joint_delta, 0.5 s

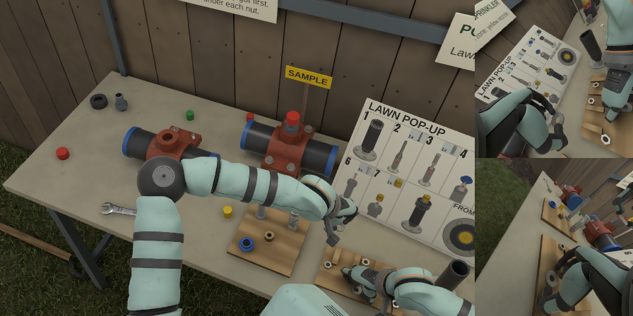R joints 75 59 -62 120 85 -65 37, 481 -64 5, 0 0 -100, 50 86 0, 21, tips 14 16 90, 14 63 91, 5 36 62. L joints 127 55 -99 106 99 -54 66, 550 20 142, 0 0 -100, -82 57 0, 11, tips 14 -23 91, 15 -54 92, 5 -38 53. Torso joints 147. Base. Camera -13 29 1018, 58 25 -77, 39 -92 -1

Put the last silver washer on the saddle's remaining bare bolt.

R499500499500499500499492t501505500i500493500m500500500 L501500500500501499500489t501492496i501509496m500500501 B500500500
